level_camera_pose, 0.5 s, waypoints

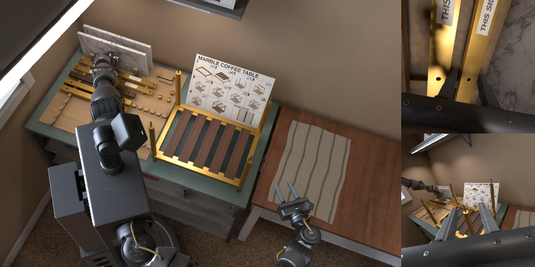R 382 1367 552, -29 14 95, 96 1 29, 40. L -372 1818 1399, 11 95 29, 33 -31 89, 38. Base. Camera 1849, 5 87 49, 100 -5 0
R595842388471514595596501529040 L407954600511595529533469589038 B500500500

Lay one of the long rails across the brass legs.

L407953600511595529533469589000
